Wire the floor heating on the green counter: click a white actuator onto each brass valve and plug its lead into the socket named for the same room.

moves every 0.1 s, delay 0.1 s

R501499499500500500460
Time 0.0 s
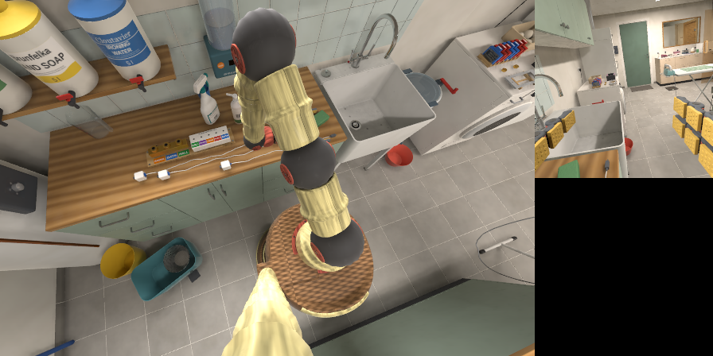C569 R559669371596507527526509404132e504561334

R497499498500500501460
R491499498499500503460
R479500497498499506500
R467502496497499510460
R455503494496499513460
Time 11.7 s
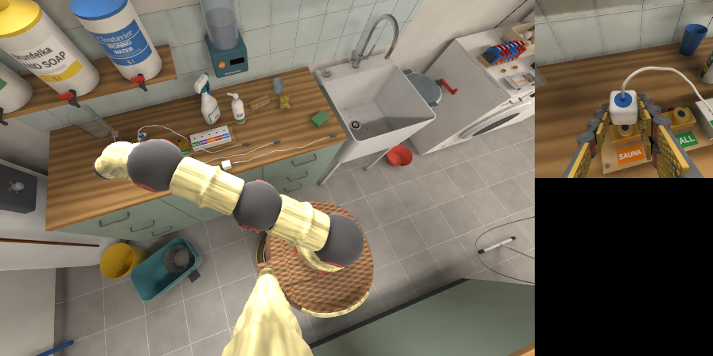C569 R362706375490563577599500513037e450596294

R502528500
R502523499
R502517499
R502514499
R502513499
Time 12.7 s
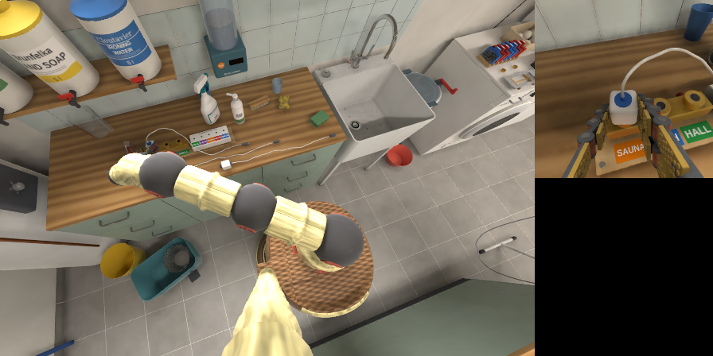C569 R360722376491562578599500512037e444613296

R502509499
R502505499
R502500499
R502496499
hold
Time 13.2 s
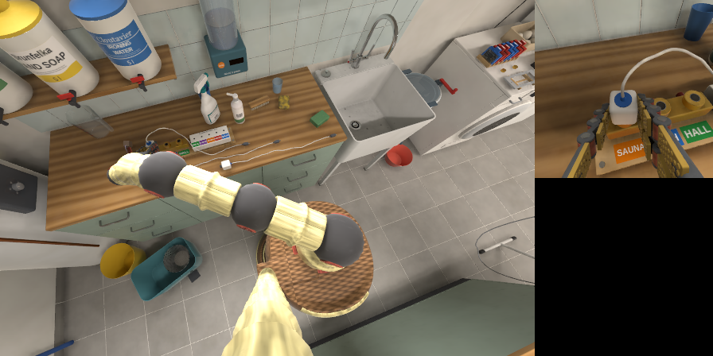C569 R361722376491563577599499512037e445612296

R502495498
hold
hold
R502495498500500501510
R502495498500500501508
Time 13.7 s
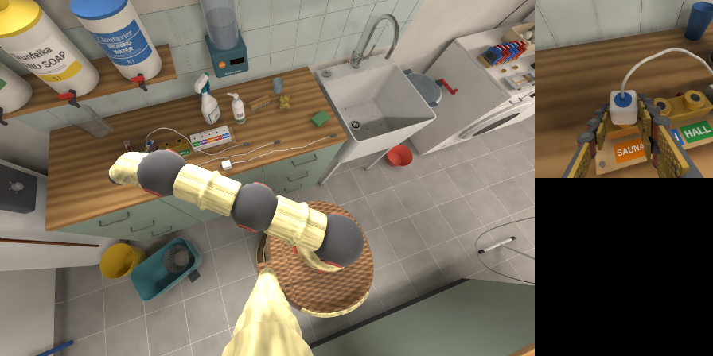C569 R362722375491563577599500512037e447610295

hold
hold
R503499499
hold
R502498499
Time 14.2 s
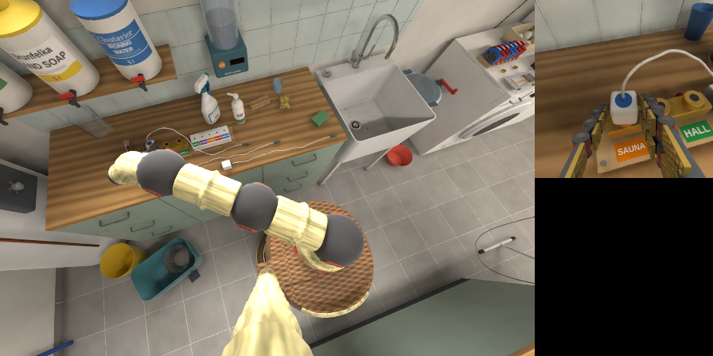C569 R362721375490563577599500512045e447609295

R503495495
R503491491499500500500
R504488487498501501500
R504484484496502502509
R505483482494505504500
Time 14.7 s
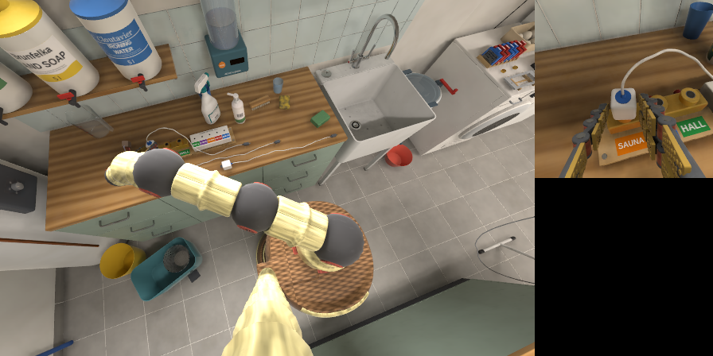C569 R363718371490564576599501512045e448606294

R505484483491507505500
R505486486488509507500
R505487488486510509500
R506489489485511509500
R508490490485511509500
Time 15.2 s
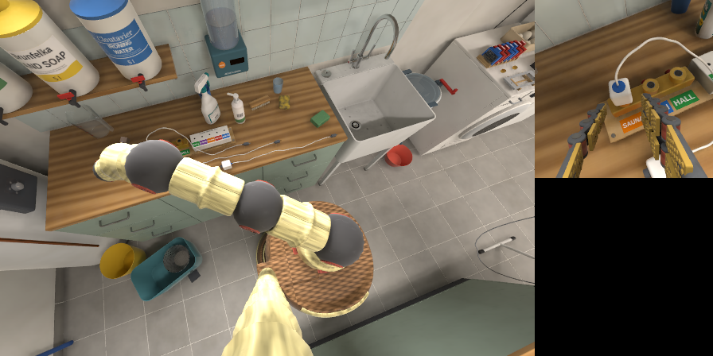C569 R364712364492576564599514497054e450595293

R509492490485511509500
R509492490484511510500
R510494490484512510500
R511495490484512510500
R512497490484511509500
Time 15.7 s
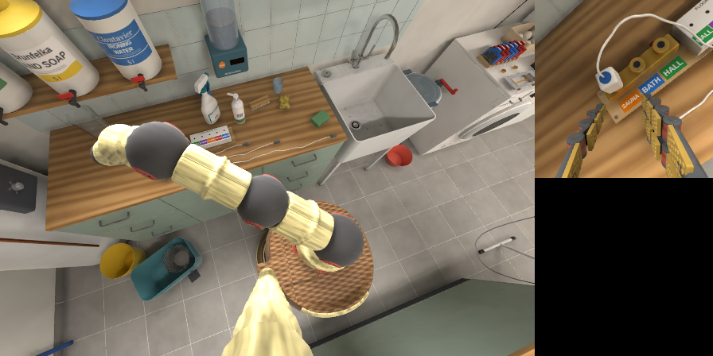C569 R368709359489589545593525472054e456585297

R513498491484511509500
R513499492485511509500
R513500492485511510500
R513501491484511510500
R513502492484511510500
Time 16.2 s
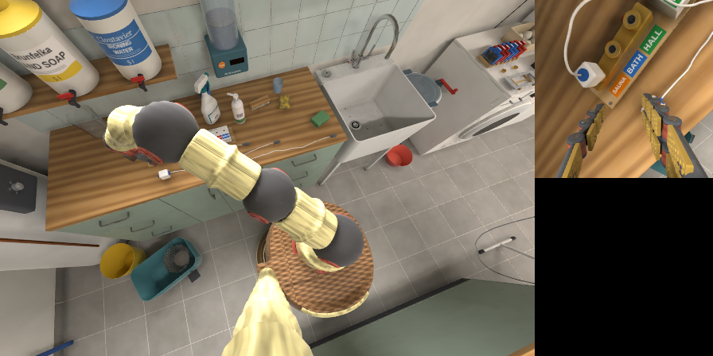C569 R373709355480595523580529448054e462578302

R513503492484511509500
R513506493484511509500
R512507493484511510500
R512508494484511510500
R512509494485511510500
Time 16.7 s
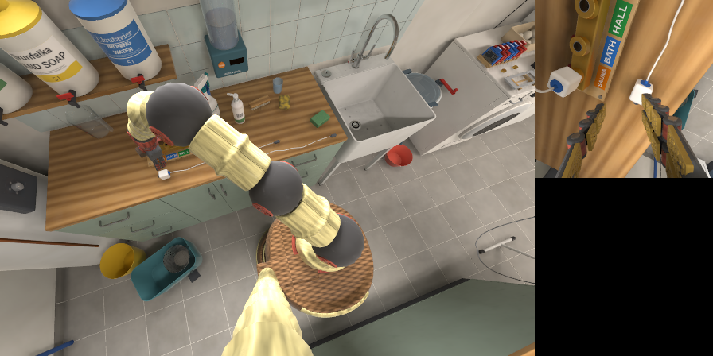C569 R378712352467594503563524427054e468574308

R510509494485511510500
R510511494484511510500
R507512495484510510500
R506514496485510510500
R504512497486510509500
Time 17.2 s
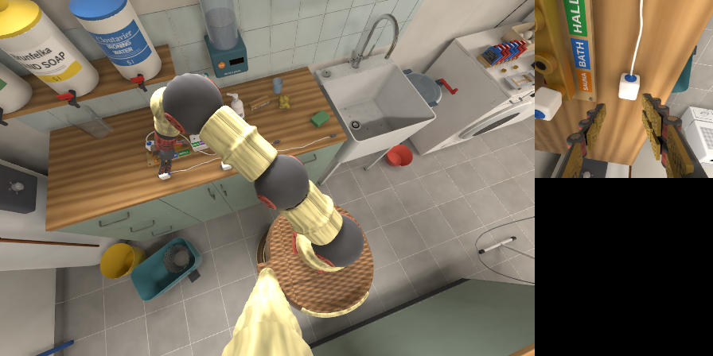C569 R382718349451586486545511411054e472577316

R503510498488508508500
R502506498491506506500
R502505498494504504500
R501501498
R502500498499501501500
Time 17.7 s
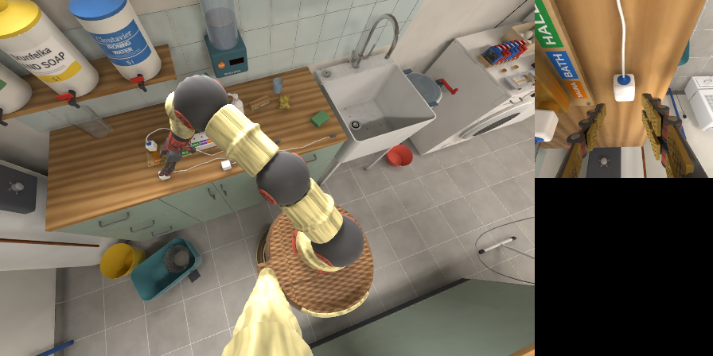C569 R382723348441578479533500406054e473583322

hold
hold
hold
R500503498
R497509497
R494517496500499500500
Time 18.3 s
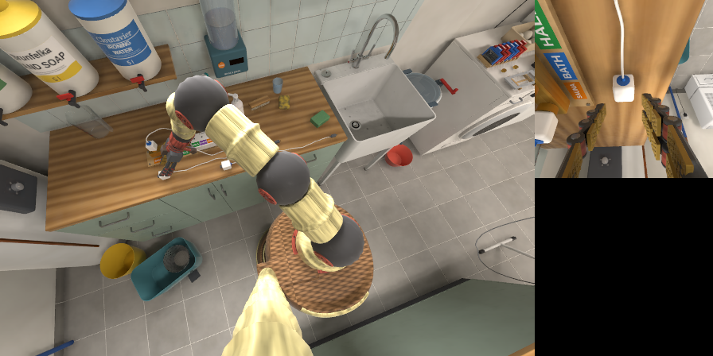C569 R382724349440578479533500405054e473584323

R492521496
R492522495
R494520496500500500460
R497512497500500501460
R499506499500500501460
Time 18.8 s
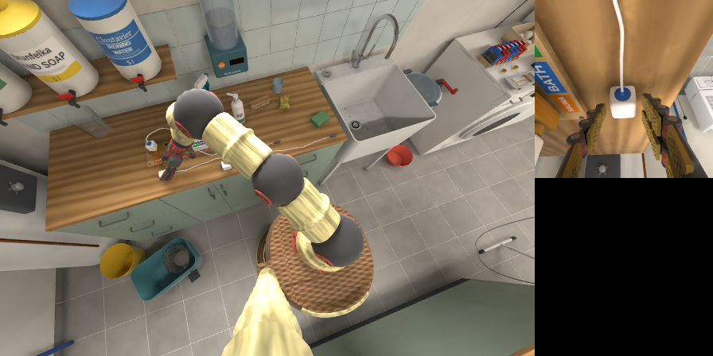C569 R379734347441578478534499406054e469594323

hold
hold
R501497499501500500460
R501498499501500500460
R501498498500500500490
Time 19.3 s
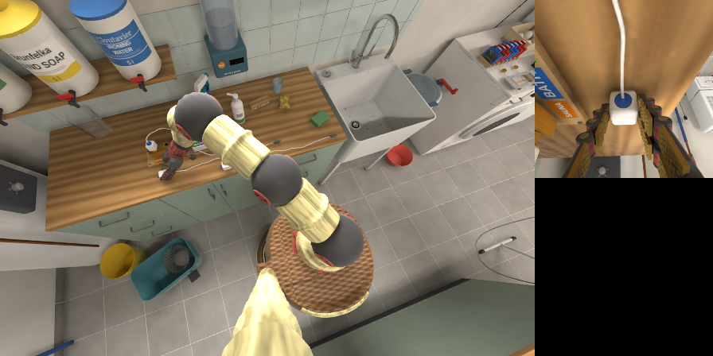C569 R378737347441578479534500406038e468596324

R502498498500500500490
R502498499500500500490
hold
hold
hold
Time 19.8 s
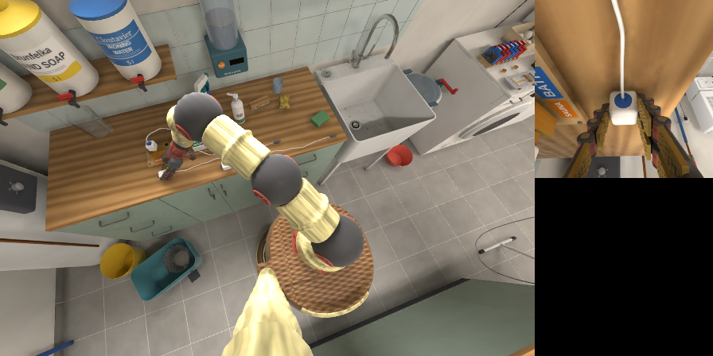C569 R378736347441578479534500406037e468596324

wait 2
R501495499
R501491499501499500500
R501485500504497499500
R501480500507495497500
R500474500510492495500
R500471501513490494500
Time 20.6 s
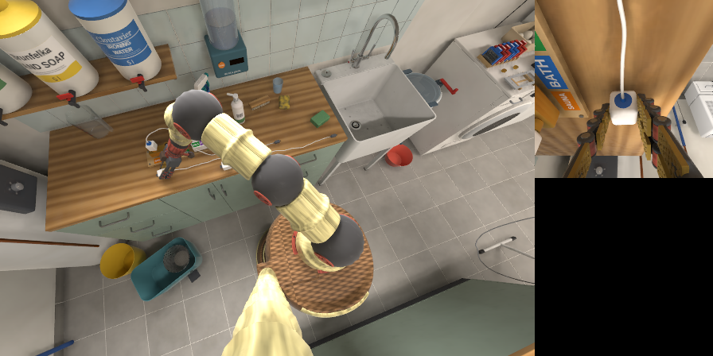C569 R378732347443580480537504407037e468592322

R499470501515489494500
R499471502515488494500
R500471502516487493500
R501471503516487493500
R501471504516488493500
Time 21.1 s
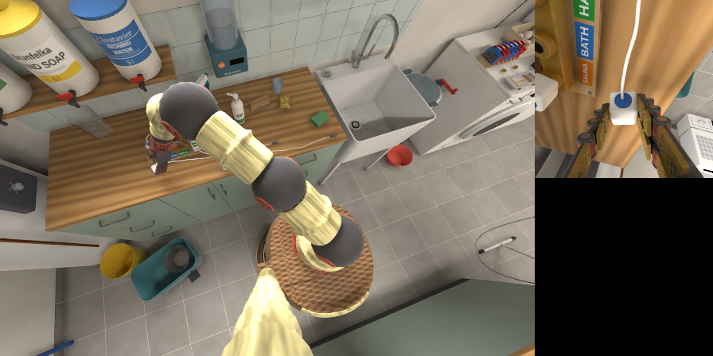C569 R377719348454588491555520419037e469579314

R501472504516488493500
R502473505516488493500
R502473506516488493500
R503474508516488493500
R504476509516487493500
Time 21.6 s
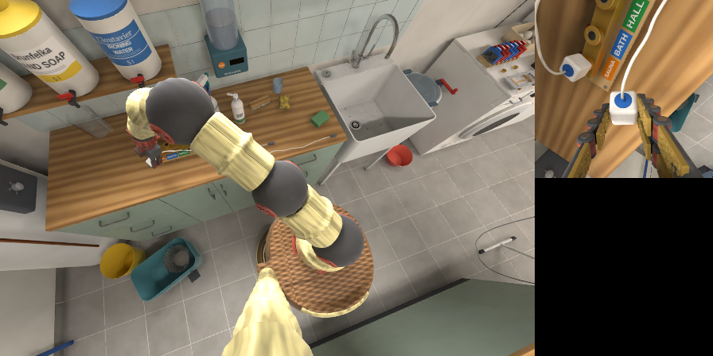C569 R377706351465593507574532440037e470570306

R504478510516487493500
R505480511516488492500
R506483513517488492500
R505484514517488493500
R506488515516487493500
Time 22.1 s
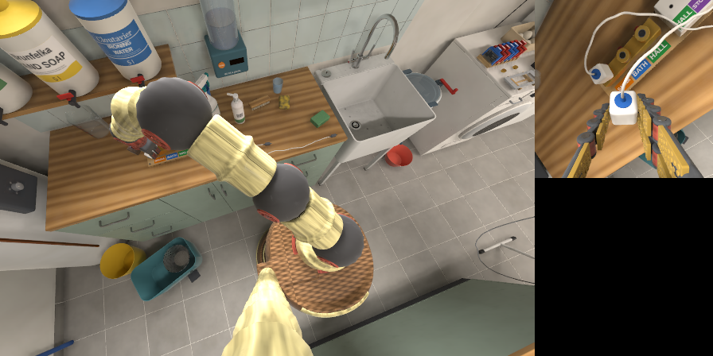C569 R378696357473593526588535467037e471565301

R506490516516488493500
R506493517516488493500
R504495517517488494500
R504498516517487493500
R503500516517487493500
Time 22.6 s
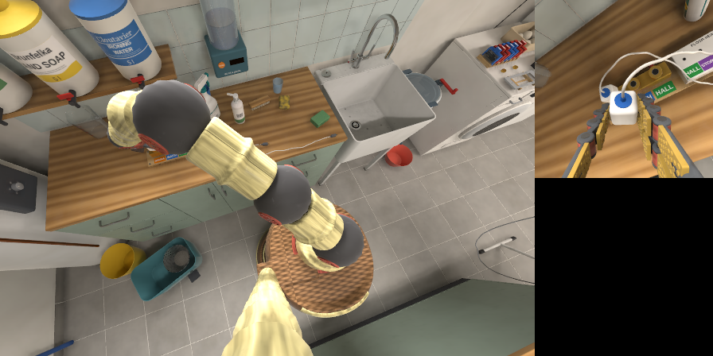C569 R380693366475586544596529497037e471564299

R502501516516488493500
R501503516516488494500
R500504516516488494500
R500506515516488494500
R499508514515489494500
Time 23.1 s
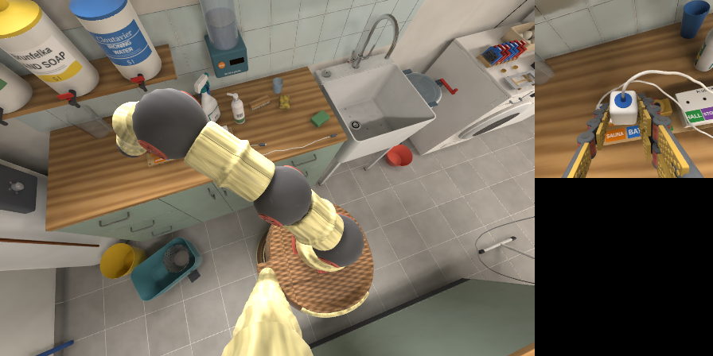C569 R380694374473575561596515524037e468569299

R499509512514490495500
R499509509511492496500
R500509505507495497500
R501506502504497499500
R502503500
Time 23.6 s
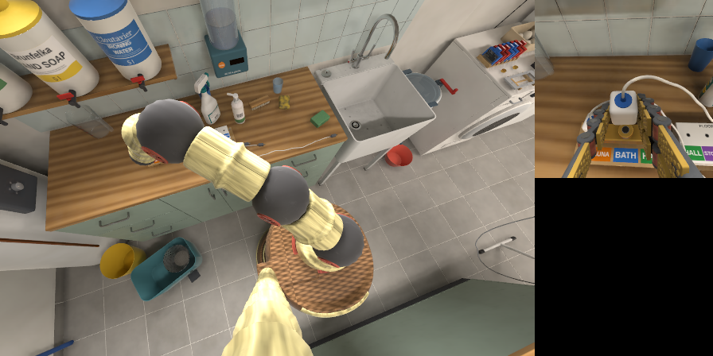C569 R379699380469564570592501540037e465576300

hold
R502499499
hold
hold
hold
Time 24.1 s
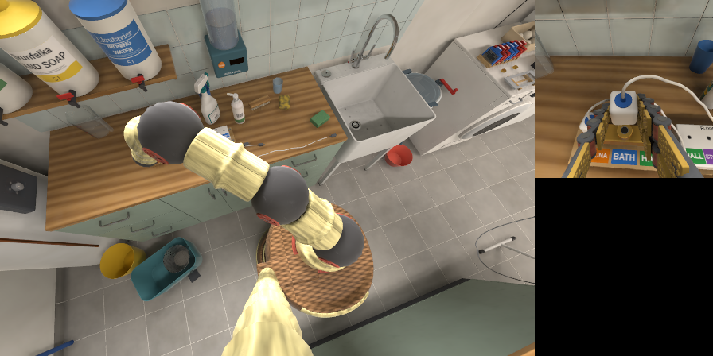C569 R379701380468563571591500541037e464577301

hold
R502504499
R502511499500500499500
R501523500
R500529500
R501532499
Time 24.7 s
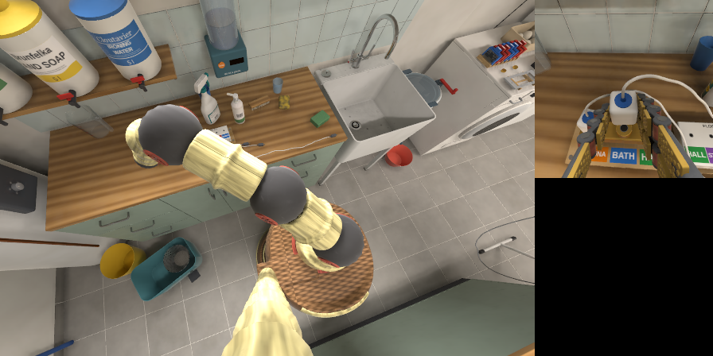C569 R378706381468563571591500541037e463581302

R501527499
R501519499
R503515499
R502513499500500500500
R502515499
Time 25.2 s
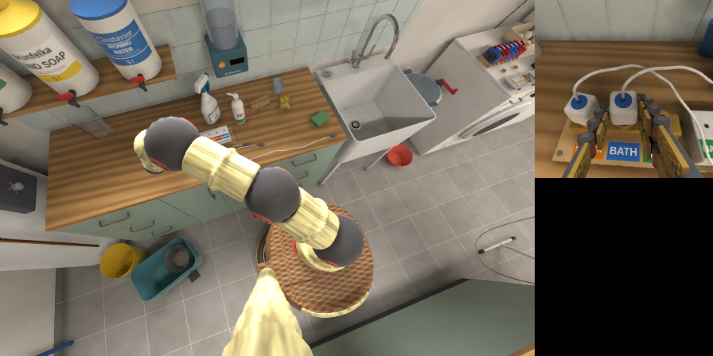C569 R378719380468563571591500541037e459591303

R502519499
R502518499
hold
hold
R503509499
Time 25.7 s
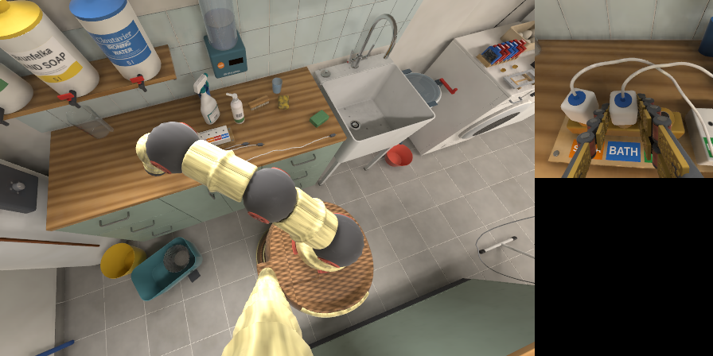C569 R376722382468562572591499541037e455595305

R503504499
R503500499
R503496499
R503495499
hold
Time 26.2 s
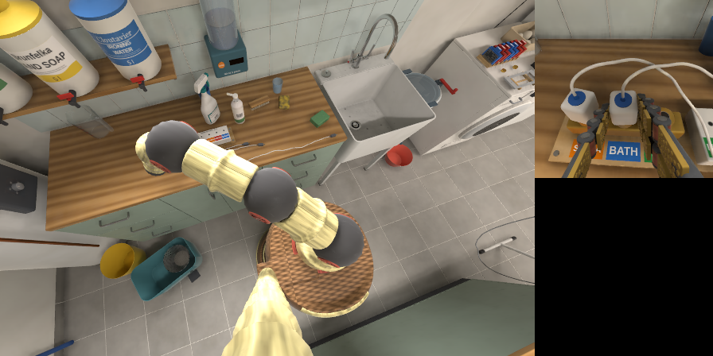C569 R377722381469563571591499541037e458594304

hold
hold
R503495498500500500510
R503495498500500500508
hold
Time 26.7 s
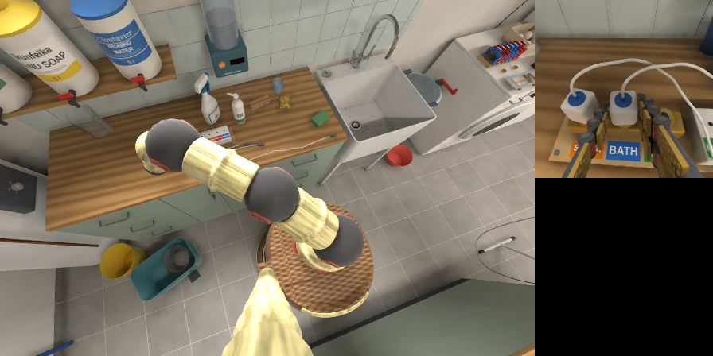C569 R379721380468563571591499541037e459592303

hold
hold
hold
hold
R502498498
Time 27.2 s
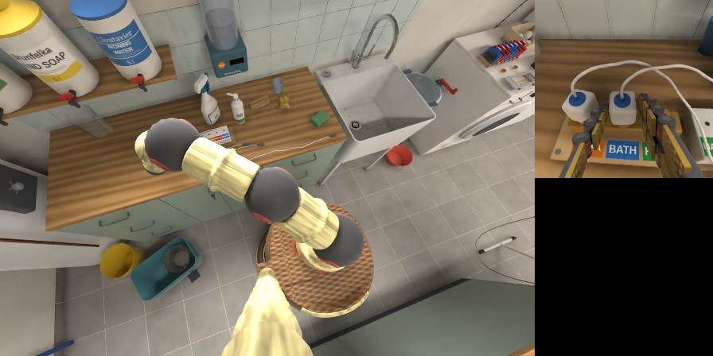C569 R378720380468563571591499541045e458592304

R503495495
R506489489499501500500
R510485484497502500509
R514480481495505501500
R518480481493508501500
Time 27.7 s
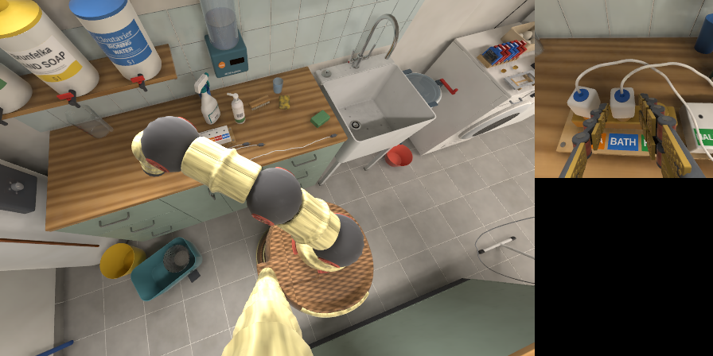C569 R381717376470565570592500539045e460588301

R520481483490511502500
R522483485487513502500
R525487488485515503500
R528488491485515503500
R530490492485515503500
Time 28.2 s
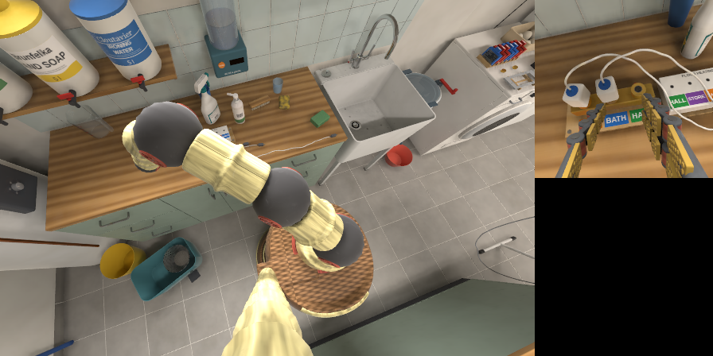C569 R391709369481577561598510519054e465574299

R530490493484514503500
R531492494484514503500
R531493495484514504500
R532495496484514505500
R533495496484514505500
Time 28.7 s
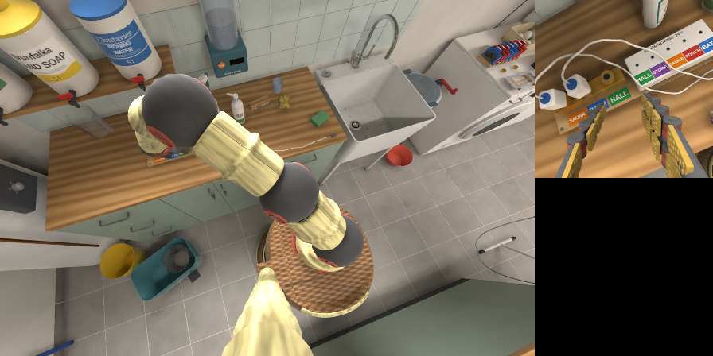C569 R405706366488590542598517491054e474564302

R533496497484514505500
R533497497484514505500
R533498498484513506500
R534499497485513507500
R534500497485514507500
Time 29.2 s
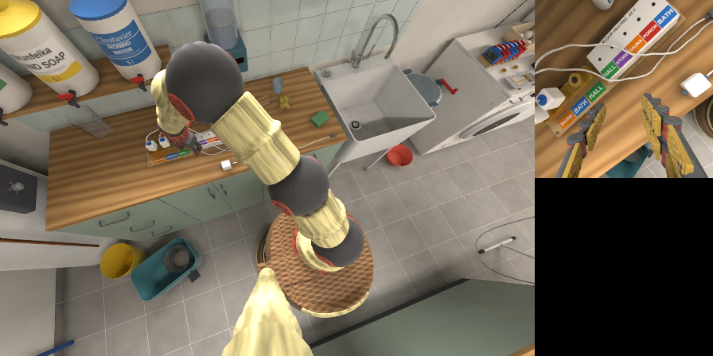C569 R421705365486597520591520464054e484557308

R533500498485514507500
R533501498485514507500
R534503498486514507500
R533504498486514508500
R532505497486514508500
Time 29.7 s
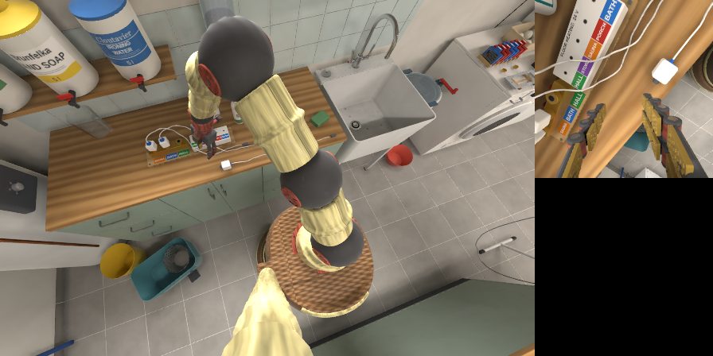C569 R436706364477597501576519438054e495554316

R532507497487515508500
R531508497488515508500
R531512496488515508500
R529515496488515508500
R524518497488515508500
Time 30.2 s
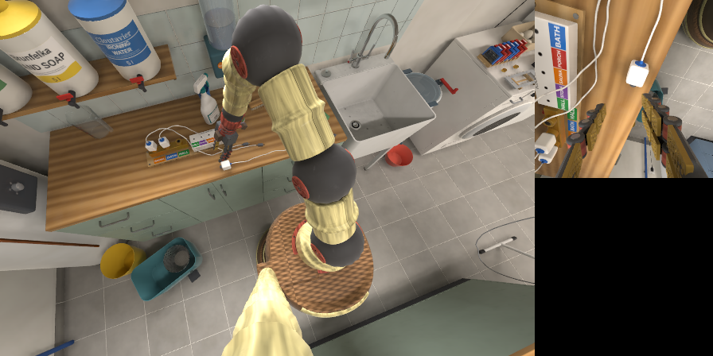C569 R451711363462592488555512417054e505556325

R519520497489515507500
R514520497490514506500
R510518496492511505500
R506512497495508504500
R503508498497505502500
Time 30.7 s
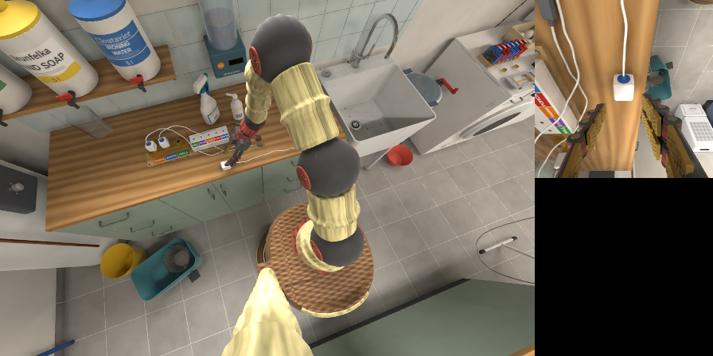C569 R458721361449584483534501406054e511565336

hold
Re497503510
R502498499
hold
hold
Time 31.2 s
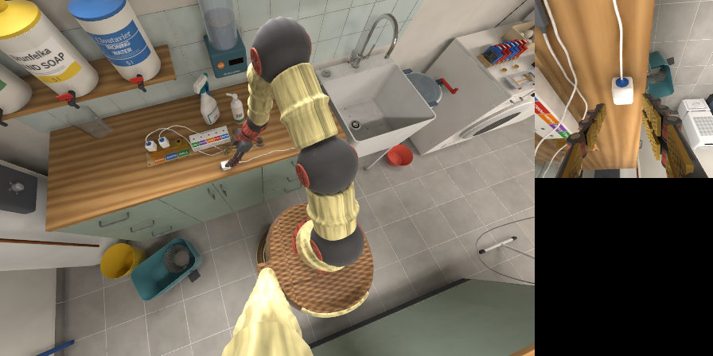C569 R458723361447583483531500405054e512567338

R501498499
R501499499
R499503498
R496508498500500501500
R493516497
R491522497
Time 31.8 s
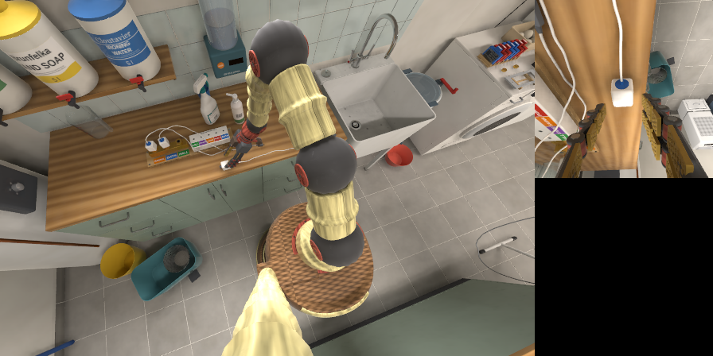C569 R457726361447583483531500405054e511569339

R492524497
R494520498500500500460
R497513498500500500460
R499506498501500500460
R501501498
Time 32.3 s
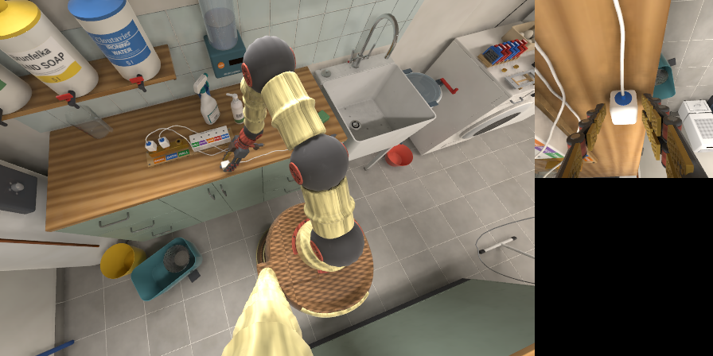C569 R454736360447583482531499405054e506578342

Re496503508
R501498499500500500460
R501499500500500500460
R501498499500500500461
hold
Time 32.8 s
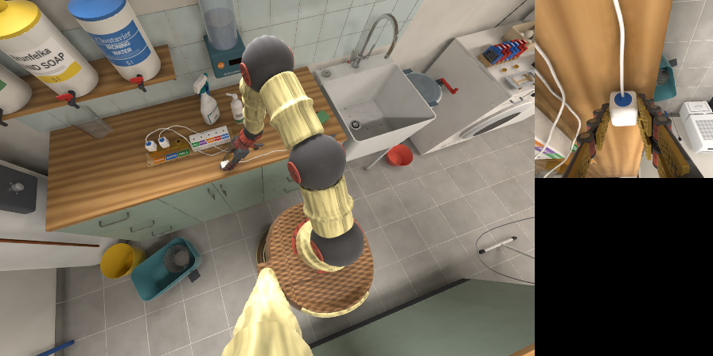C569 R454736360447583483531500405038e505578343

hold
R501499499
hold
hold
R501496499500499500500
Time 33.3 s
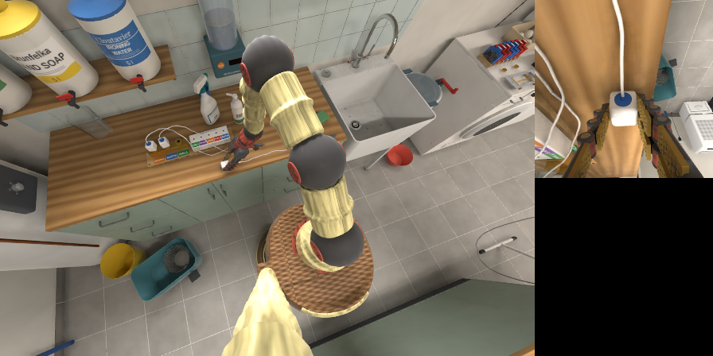C569 R454736360447583483531500405037e505578343

R500493500
R500487501502496499500
R499482501503494498500
R497475502505490496500
R496471502507488495500
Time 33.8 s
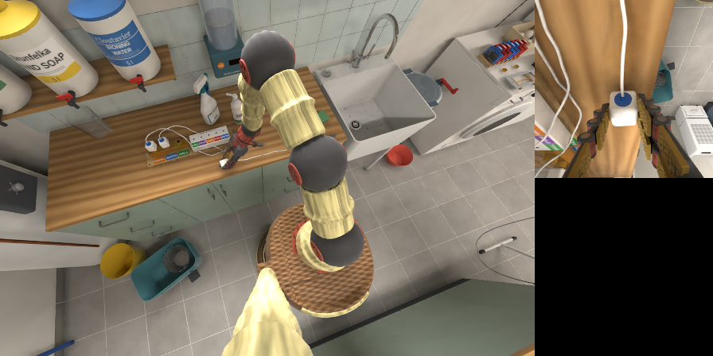C569 R453731360450585482537502407037e505575341

R493468504509486493500
R492468504510484492500
R489468505510484492500
R487469504511484492500
R485470505512485491500
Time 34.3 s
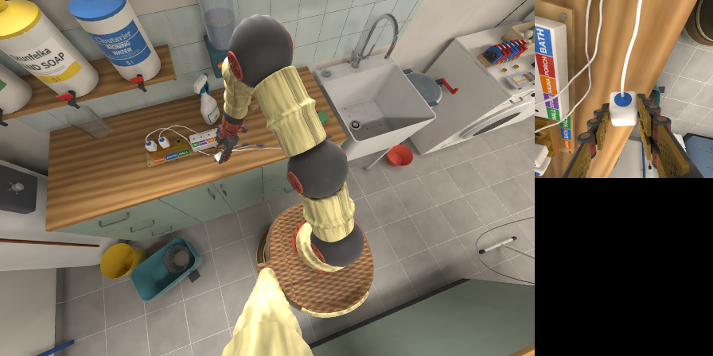C569 R449717363465593485560510421037e503562331

R483471505513485491500
R481473505513486492500
R479474505513486492500
R477476506514486492500
R476479506515487492500
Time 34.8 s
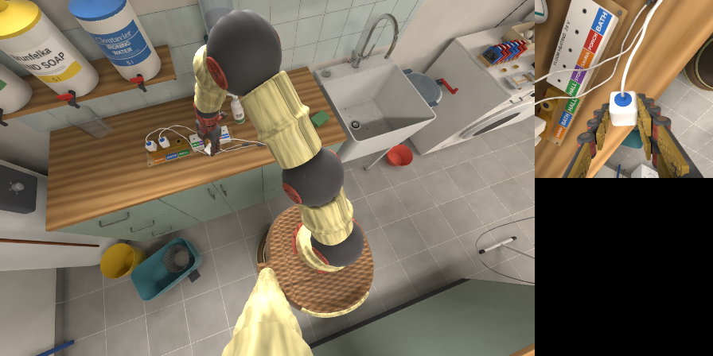C569 R439704366481598500580515441037e498553318

R475482506515487493500
R474484506515487493500
R474486506515487493500
R474488506516487493500
R474490506516488494500
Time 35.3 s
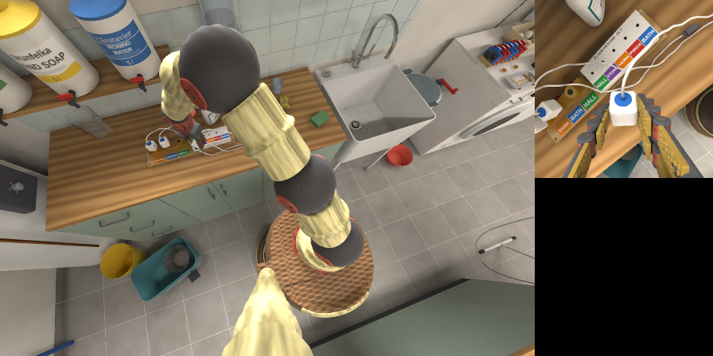C569 R426696370492597522592516465037e490552309

R474492506517488495500
R475495506517487495500
R476497506517487495500
R477499507516487496500
R477499508517487497500
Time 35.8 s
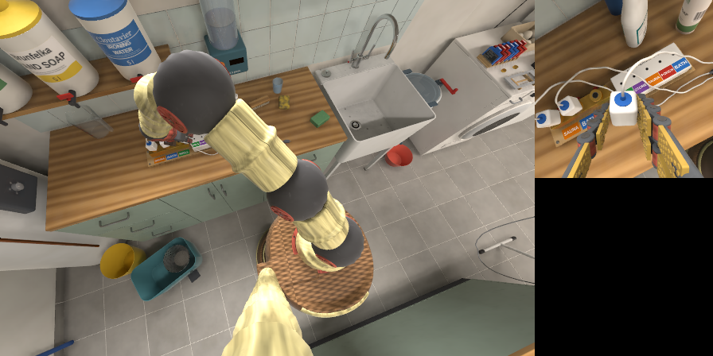C569 R412694373493588546599513491037e482556303

R479501508517487497500
R480502509517487497500
R481504510516486498500
R483506511515485499500
R485508512515485499500
